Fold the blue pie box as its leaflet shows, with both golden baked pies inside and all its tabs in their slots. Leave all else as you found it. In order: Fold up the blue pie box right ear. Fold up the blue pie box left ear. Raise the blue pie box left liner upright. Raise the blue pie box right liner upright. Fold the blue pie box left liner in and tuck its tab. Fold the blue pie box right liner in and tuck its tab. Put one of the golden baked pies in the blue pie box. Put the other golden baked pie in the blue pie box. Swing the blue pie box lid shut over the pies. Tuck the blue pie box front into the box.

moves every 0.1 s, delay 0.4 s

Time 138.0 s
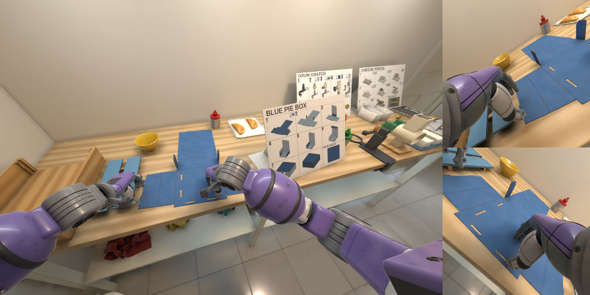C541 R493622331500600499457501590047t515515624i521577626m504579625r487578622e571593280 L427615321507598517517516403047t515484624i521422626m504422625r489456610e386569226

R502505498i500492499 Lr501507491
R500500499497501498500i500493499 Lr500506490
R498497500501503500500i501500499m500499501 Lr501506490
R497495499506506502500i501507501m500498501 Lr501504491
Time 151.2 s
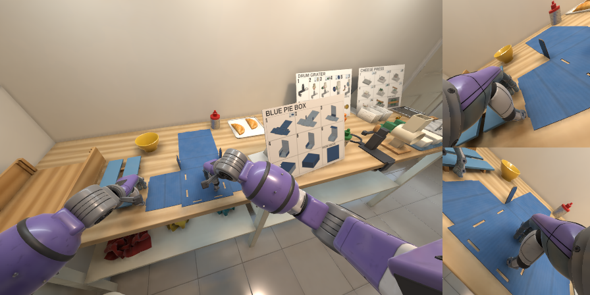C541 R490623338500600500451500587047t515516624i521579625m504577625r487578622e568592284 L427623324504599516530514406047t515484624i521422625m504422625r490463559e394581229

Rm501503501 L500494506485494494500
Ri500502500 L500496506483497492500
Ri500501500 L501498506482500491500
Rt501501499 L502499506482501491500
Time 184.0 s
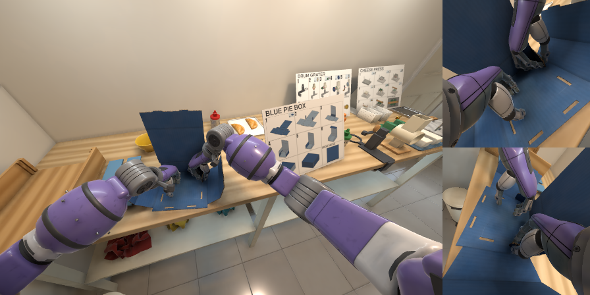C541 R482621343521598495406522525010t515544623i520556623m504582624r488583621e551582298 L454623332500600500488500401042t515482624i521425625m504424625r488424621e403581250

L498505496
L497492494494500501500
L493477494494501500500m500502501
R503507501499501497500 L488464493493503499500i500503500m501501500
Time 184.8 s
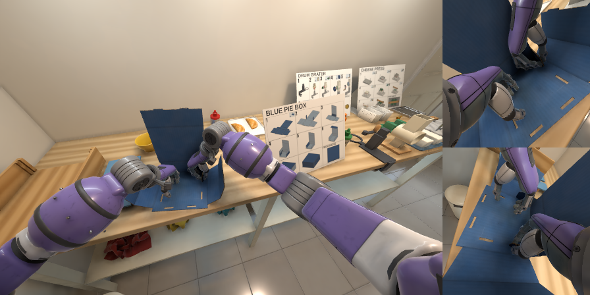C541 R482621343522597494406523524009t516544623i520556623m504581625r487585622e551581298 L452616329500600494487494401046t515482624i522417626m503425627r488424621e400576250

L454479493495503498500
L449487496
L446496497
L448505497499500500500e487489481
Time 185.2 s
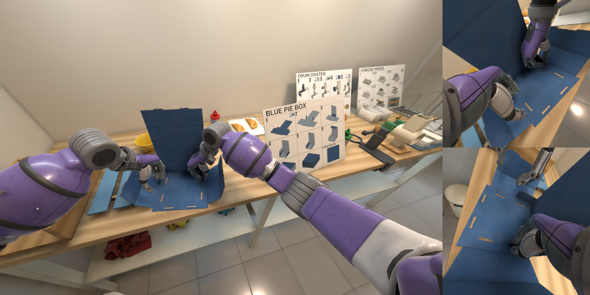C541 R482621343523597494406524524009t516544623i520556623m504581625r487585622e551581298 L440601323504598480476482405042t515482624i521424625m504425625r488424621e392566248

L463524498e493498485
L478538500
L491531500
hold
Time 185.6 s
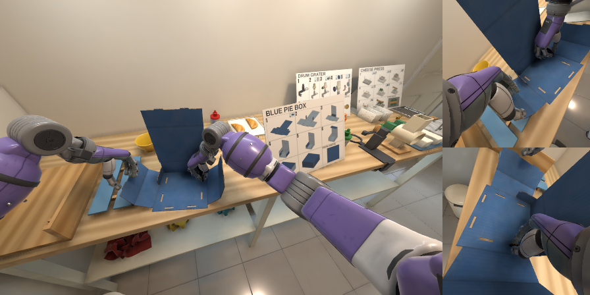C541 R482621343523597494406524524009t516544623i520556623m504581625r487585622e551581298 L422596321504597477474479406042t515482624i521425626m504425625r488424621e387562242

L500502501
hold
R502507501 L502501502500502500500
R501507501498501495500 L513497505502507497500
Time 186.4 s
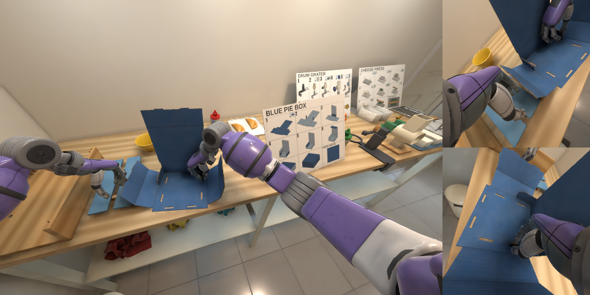C541 R481621343524597494406525525009t515544623i520556623m504581625r487585622e550581299 L413606321505597478470480407042t515482624i521425626m504425625r488424621e386563238

Rm499509500r501496499 L516494504504519498500
Rm499510501r499498499 L516497504505519498500
R502506500499500498500m499509502r498500500 L516499505505519497500
Rm499507502r497503501 L516501505505519497500
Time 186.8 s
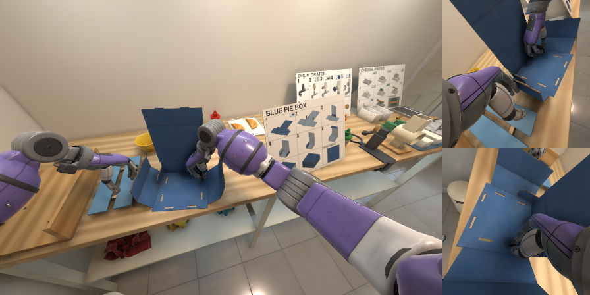C541 R481621343529595492408530524010t516543623i520556623m504581624r488582621e548579300 L422603324506598483445489417042t515482624i521425626m504425625r488424621e388565242

L515502505505519497500
L514503504505519497500
Rm500501502r501502500 L513504505506518497500
Rm500499502r502502500 L512505505506517497500
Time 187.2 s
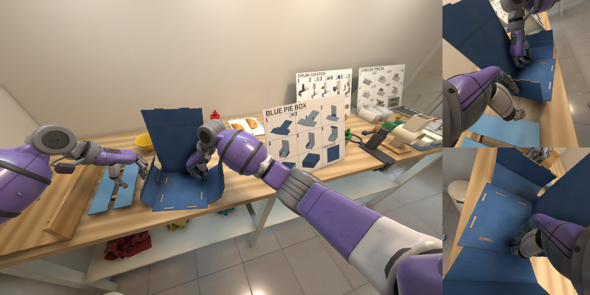C541 R482621343529595492408530524010t516543623i520556623m504582624r488581621e548579300 L428602325505599488427496432041t515482624i521426626m504425625r488424621e390566246

Rm500498502 L512506505506518496500i500498500
Rm500499502r501502500 L511507505505518496500
Rm500501502r499501500 L511508505505518497500i500497500
Rm500503502r498500500 L510509505504516498500
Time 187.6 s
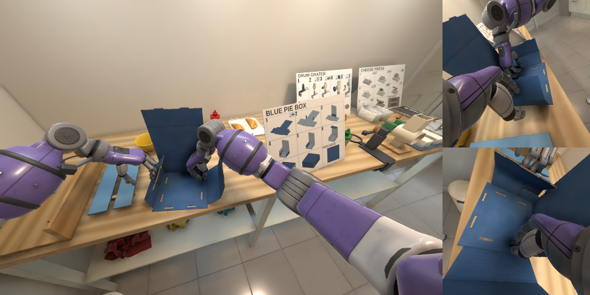C541 R481621343529595493408530524010t516543623i520556623m504581624r488584622e548579300 L434603328508600496410505458041t515482624i521426625m504425625r488424621e395568251

L508510504503513498500i501496500
L501510502502508499500
Rm500506501r499498500 L494510501i500496500
Rm499510501r499497500 L489508500
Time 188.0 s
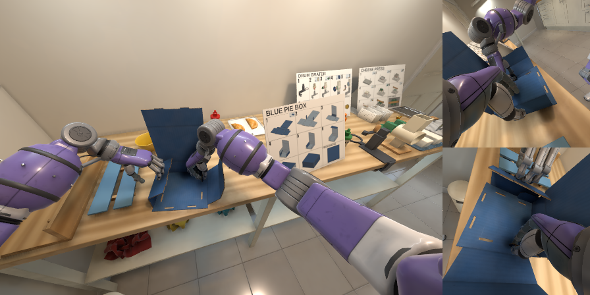C541 R481621343529595492408530524009t516543623i520556623m504579625r488585622e548579300 L439606330512599501402512483041t515482624i521427625m504425625r488424621e400570257

Rm499512501r499496500 L487506500i500500501
Rm499513501 L491504500i500502500
Rr499499499 Li500502500
Rr499502499 Lm499501500
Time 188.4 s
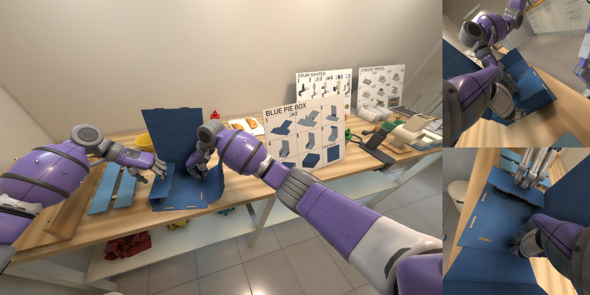C541 R481621343529595493408530524009t516543623i520556623m504580625r488584622e548579300 L438609330514599502401514491043t515482624i521423625m504424625r488424621e402570259

hold
hold
Lm500500501
Rm500501502r501503501
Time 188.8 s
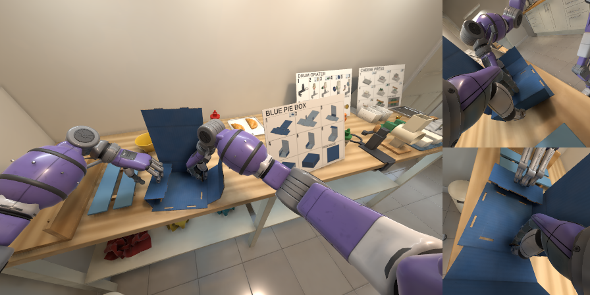C541 R482621343530595492408530524010t515543623i520556623m504582624r487581621e548579300 L436609330514599502401514490042t515482624i521424625m504425625r488424621e401570258

R501507501499501500500m500500502r501504502 L500504500499500500500t500496500i500504500m500504500r500504500
R501507500500501503500m500498502r501504501 L503506500499501500500m500505500
R503507500500500503500r500503501 L504508500499501501500t500496500i500504500r500505500
R503507500500500501500m499502502r499503500 L504508500t500497500i500504500m500504500r500504500
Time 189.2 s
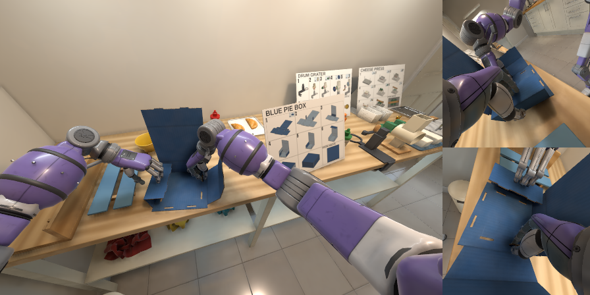C541 R482621343529595492408530524010t515543623i520556623m504582624r487582621e548579300 L436609330514599502401514490042t515482624i521425625m504426625r488424621e401570258

Rm499505502r498501499 L504509500500500502500t500497500i500504500m500503501r500504500
Rm499507502r497500498 L504509500t500497500i500504500m500503501r500504500
L503509500t500497500i500504500m500503501r500504500
L502508501499499501500t500496500i500504500m500498500r500504500
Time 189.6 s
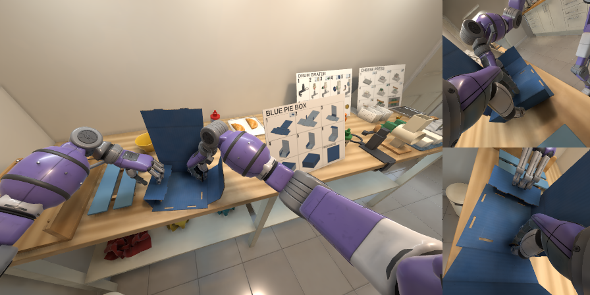C541 R481621343525597493406526524009t516543623i520556623m504580625r489585623e550581299 L437611330514599502401514492033t515478624i521429625m504431624r488429621e402571259

Rm501505501r500500501 L502508501t500501500i500504500r500504500
Rm501507501r501500502 L503508501499500501500i500504500m500497501r500504500e500499500
Rm501510502r501499502 L503507501500500502500t500493498i500502499m500501500e500499500
L502506501t501490498m500502500
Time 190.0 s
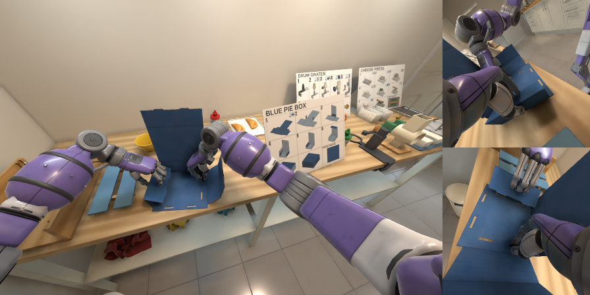C541 R481621343525597494406525524009t515543623i520556623m504580625r487584621e550581299 L439614330512599502401513492025t515475624i521434625m504436625r488434621e403572259

Rm501511501r499499500 L501506500
Rm501512501r499500499 L499505500499500501500t501492499i500502500m500502500
L497503501t501493499i500504500r500502500
Rm499502501 L497503501t501493499i500505499
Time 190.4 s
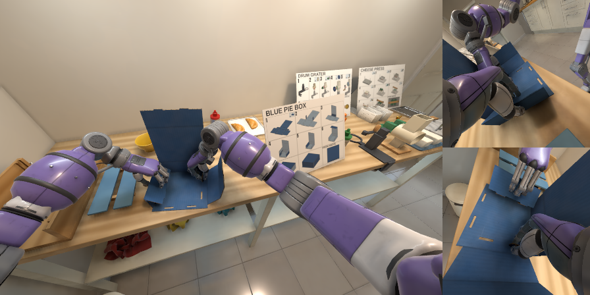C541 R482621343525597494407525525010t516543623i520556623m504581624r488583623e550581299 L440616330510599502401510492024t515474624i521437625m504434625r488438621e403572259

Rm499502502r499502499 L498502500500499501500t500492498i499506498m500503499r500503499
Rm498500502 L499502500t500490498i499506498r500503499
Rr498504498 Lm500503499
Rr498505499 Lt501489497i500507498
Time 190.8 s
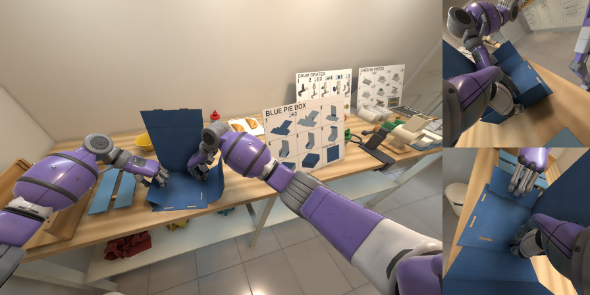C541 R482621343525597494407526525010t516543623i520556623m505582624r488582622e550581299 L439617330510600501401510492018t516470623i521438625m504436625r488439622e403572259

R502506501m499503502 Lt502488497i500508498m501503499r501503499
Rr498505501 Lt502487496i500509498m501503499r501504499
Lt502486496m500504499
Lt502486496i500510497
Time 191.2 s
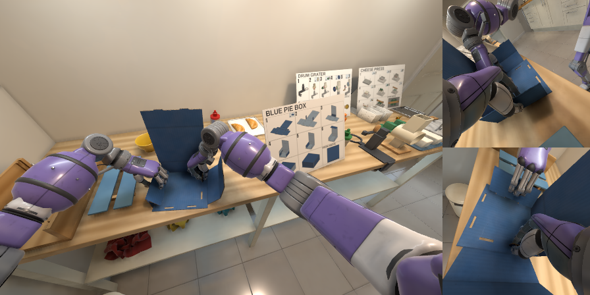C541 R482621343524597494406525525009t515543623i520556623m504580624r488583621e550581299 L439617330509600501401509492015t515468623i521439624m504438624r487440621e403572259

Lt502486495i499510496m500504499r500504498
Lt502485495i499511496r500505498
Lt502484495i499512496m500504499
Lt502482494m500505499
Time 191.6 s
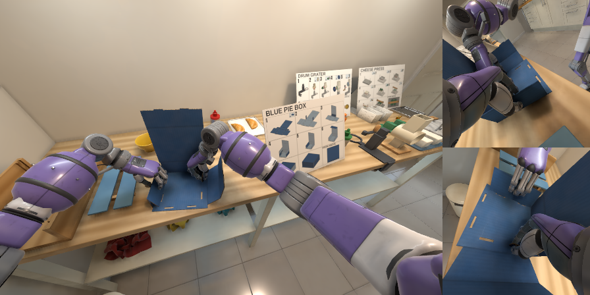C541 R482621343524597494406525524009t515543623i520556623m503580624r487587622e550581299 L439618330509600501401509491009t515465623i521441625m504440624r488441621e403572259

Rt505518492i500486494m501503501r500497500 Lt503481493i500513495
R502506501t503509496i500493497m500501500r500498500 Lt503479492i500514495m500506498
R502505501t500499500i499500500m499500500r500501500 Lt503478491i499515494
R502504501i500501500m500501500r499503500 Lt503476491i499516494m501507498
R502502501t500499500i500502501m500502501r499504500
R502499501500501500500t500499500i500503500m500503501r499504500 Lt504474489i499517493m501507497r501505498
R502496500500502502500t500498500i500504500m500505501r500505500
R502486499502505508500t500484501i500514501m500512501r500511500 Lt503473488m500508496
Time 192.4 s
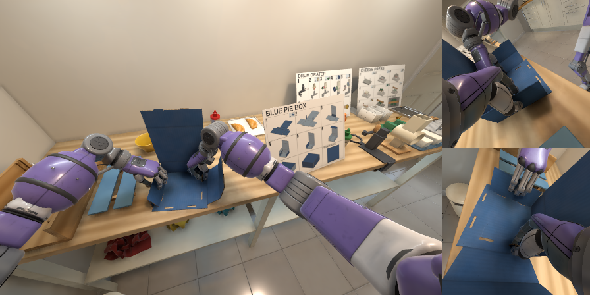C541 R482621343525597493406526524012t515541623i520556623m503580624r488586622e550581299 L439617330509600501401509492008t515465623i521442625m504442624r488442621e403572259

R503472496504509515500t500480501i501514502m500509500
R507460491505516513500i501511502m500503500r500504500
R510452487503523507500t500491500i501505501m500497500r500498500
R517457486499527501500m500496500r500495500
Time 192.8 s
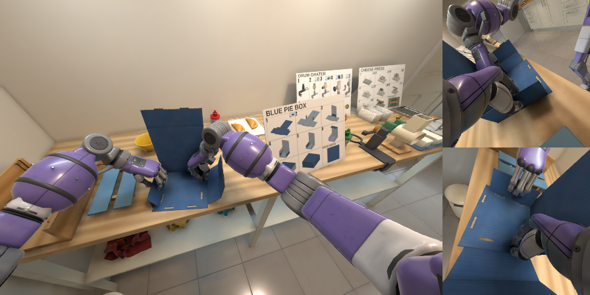C541 R482618342520598494406521528023t515536624i520563624m504587625r487593622e553582297 L439617330509600501401509492007t516464623i522442625m505442625r488443621e403572258

R527470486496530499500i500501500m500496500r500495500
R536480487494533498500t500499500i500501500m500496500r500495500
R541486487493533498500m500495500r500496500
R544495487492529500500m500495500r500496500e531497490
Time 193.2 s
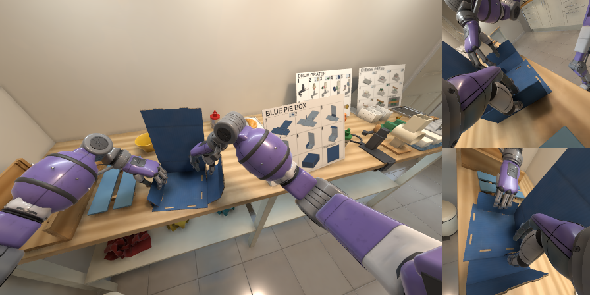C541 R485603338506600496414507551046t515520624i521574625m504589625r487596622e560584295 L439617330509600501401509492007t516464623i521442625m504442624r488443621e403572259

R547505486492523502500m500495500r500496500e543496483
R540520489494516503500m500496500r500495500e540502476
R524535495m500496500r500495500
R509533500m500496500r500495500
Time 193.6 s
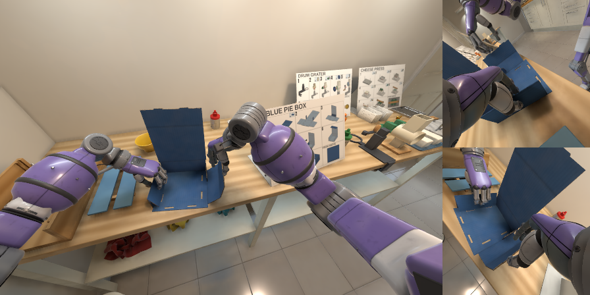C541 R500594332503599486446513583045t515519624i521575626m504584625r487590622e567584293 L439617330509600501401509492007t516464623i521442625m504442624r488443621e403572259

R502517501m500496500r500496500
Rr500496500 Li498518492r500503499
Rr500496500
Rr500495500
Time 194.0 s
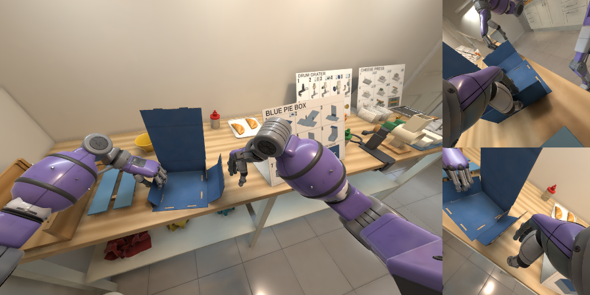C541 R513605328496598479462518591042t515519624i521575626m504578625r487584622e583586282 L439617330509600501401509492007t516464623i521442625m504442624r488443620e403572258

Rr500496500
hold
R500500498
hold
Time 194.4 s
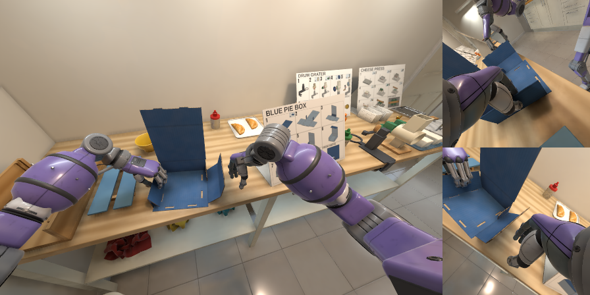C541 R514606329496598479462518591041t515519624i521575626m504575625r487578622e584586281 L439617330509600501401509492007t515464623i518442625m504442624r488443621e403572259

hold
hold
R490498505499492501500
R480496508500484503500
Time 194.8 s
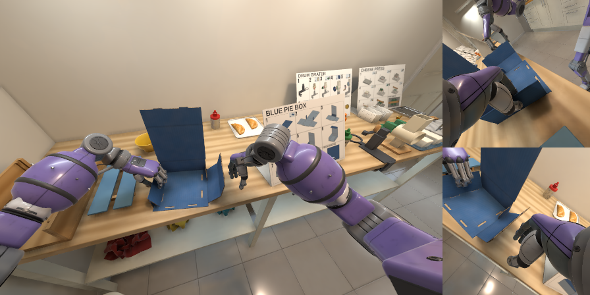C541 R513606328497598479461518591041t515519624i521575626m504575625r487576622e584586281 L439617330509600501401509492007t515464623i518442625m504442624r488443620e403572258

R477494506501481504500
R480494502502481504500
R482493499503481504500
R483493497504481504500 Lt504474489i502519492m500508496
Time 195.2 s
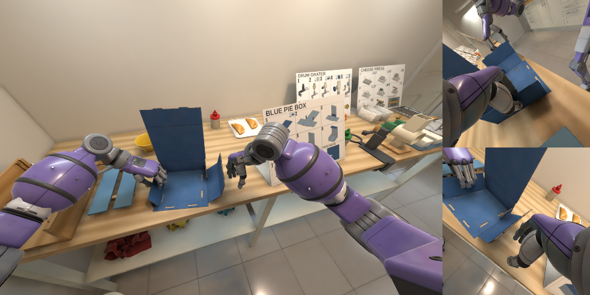C541 R511605329497598478455518587041t515519624i521575626m504575625r487576622e583586282 L439617330509600501401509492007t515464623i518442625m504442624r488443620e403572259

R483495496505481504500
R484498496505481504500
R484500497504481503500
R484500496505481503500
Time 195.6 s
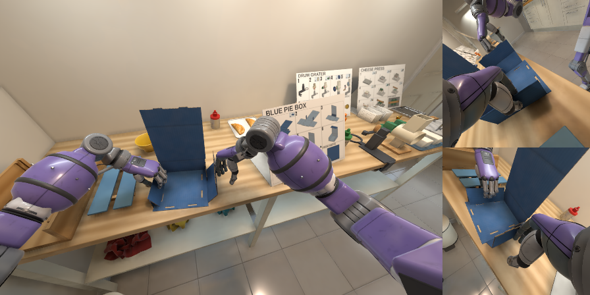C541 R503603330498598481431512572041t515519624i521575626m504575625r487576622e579585286 L439617330509600501401509492007t515464623i518442625m504442624r488443620e403572258

R485502496505481504500
R487503496505481505500
R488505497505481505500
R488505497506481505500i501502500
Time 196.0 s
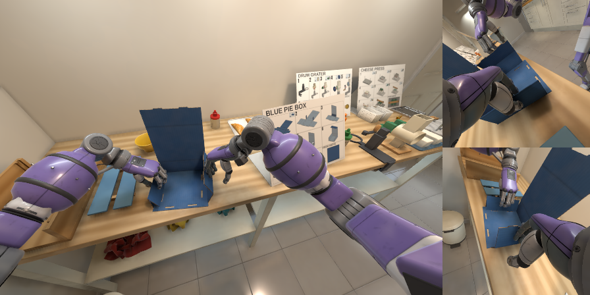C541 R495602328497599488412503547041t515519624i521574625m504575625r487576622e576584289 L439617330509600501401509491007t516464624i520443625m504442624r488443620e403572258

R488506497505482505500
R488507497505482505500
R489509497504483504500
R492510497503486503500i500503500
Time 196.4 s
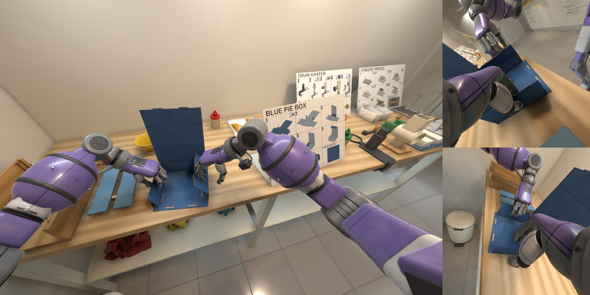C541 R490603327493600495402494521040t515519624i521574625m504575625r487576622e574585289 L439617330509600501401509491007t515465624i520443625m504442624r488443620e403572258

R498510498502491501500
R505510500i500504500 Lt502474489i500518492r500502500
R511508501
R513506501i500500501
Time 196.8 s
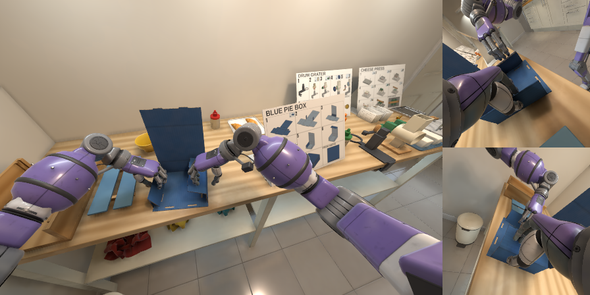C541 R485606326487599498401487497040t515519624i521574625m504575625r487576622e571585290 L439617330509600501401509491007t515465624i520443625m504442624r488443620e403572258

R510504501i500498500 Li497516493m501508496r500503499
Ri500498500m501499501
hold
Li499518492
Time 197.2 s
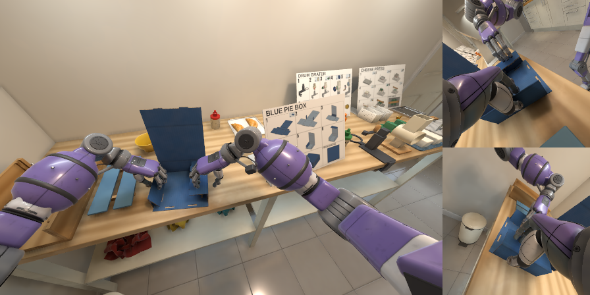C541 R488609326487599499401487493043t515519624i521577625m503576625r487576622e574586288 L439617330509600502401509491007t516465624i523443625m504443624r488443621e403572258

hold
hold
hold
R498504499499499499500t500505500i500496500m500495500r500494500
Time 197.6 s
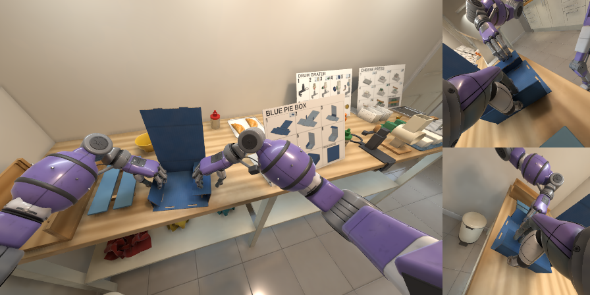C541 R489609326487599499401487493041t515519624i521576625m504575625r487576622e574586288 L439617330509600501401509491007t515465624i521443625m504442624r488443621e403572259

R495506499
R495508499500499499500i500496500m500495500r500494500
R496508499t500504500i500496500m500496500r500494500
R497509499t500504500i500496500m500496501r500494500
R497509500499501498500t500504500i500496500m500497501r500494500
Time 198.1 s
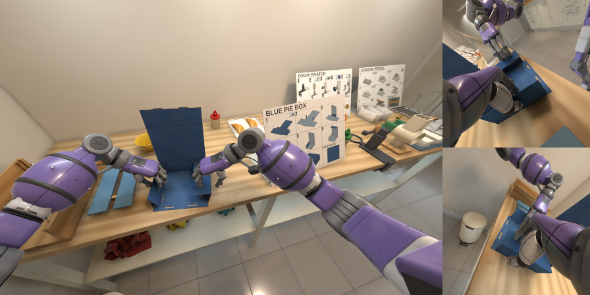C541 R489610326487599499401487492036t515521624i521573625m504572625r487573622e573586288 L439617330509600501401509491007t515465624i521443625m504443624r488443621e403572258

R497508500t500504500i500496500m500502501r500494500
R496507500500500498500t500499500i500496500r500494500
R497507500i500496500r500494500
R497507500i500496500r500499500
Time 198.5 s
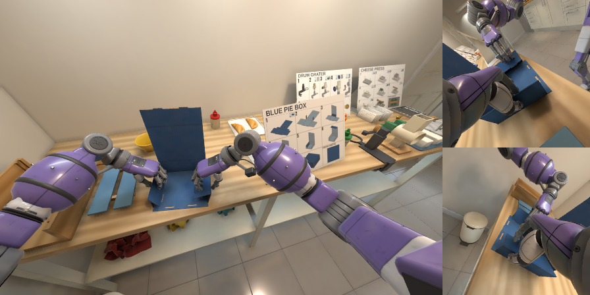C541 R487613326487599499401487491026t515526624i521568625m504565625r487565622e572587288 L439617330509600501401509491007t515465624i521443625m504443624r488443621e403572258

R498507500500501499500i500496500
R498506500500501498500i500495500
R500505500t500504500i499500500m500499500r500499500
R502503501t501516496i499495498m500496499r500498499
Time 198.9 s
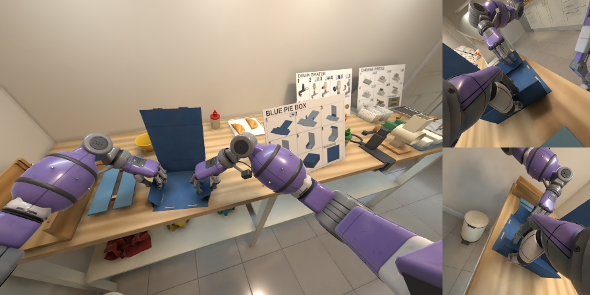C541 R485615326489599499401489491026t515524625i521564625m504568625r487559622e570587288 L439617330509600501401509491007t515465624i521443625m504442624r488443621e403572258

R503503501500500499500t503528491i499489495m500493497
R503502501500500498500t503525492r501497499
Ri500485495m500495499r501494498
Rt501515495i500485495m500497500r501493497
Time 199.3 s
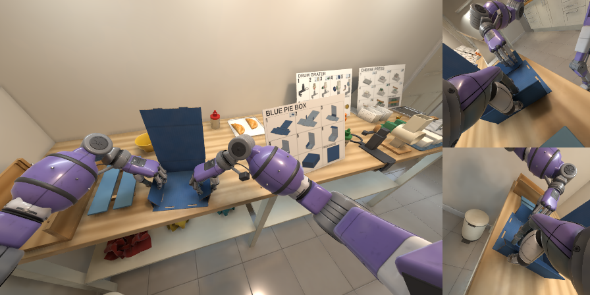C541 R485617325491600499401491492024t515524625i521561625m504567625r487560622e570588288 L439617330509600501401509491007t515465624i521443625m504442624r488443621e403572258

R501500500t501517494i499483494m500496499r501492497
Rt502520493i499482493m500495499
Rt502522492i499481493r500494498
Rt502523491i499481492m500495498 L499502500
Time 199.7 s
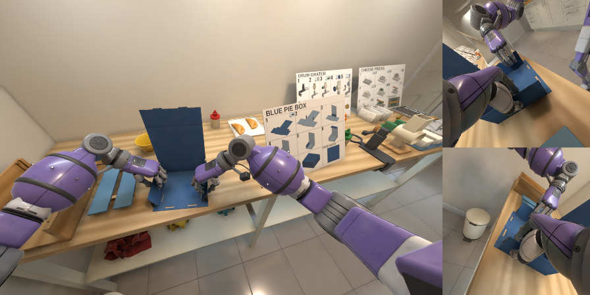C541 R486617326492600499401492492009t516536622i521559625m504561623r488559622e570587288 L439617330509600501401509491007t515465624i521443625m504442624r488443621e403572258

Rt502525489i498479491m500494497
Rt502526489m501493497r501493498
hold
hold
L498501500t502480493i499513495m500506497
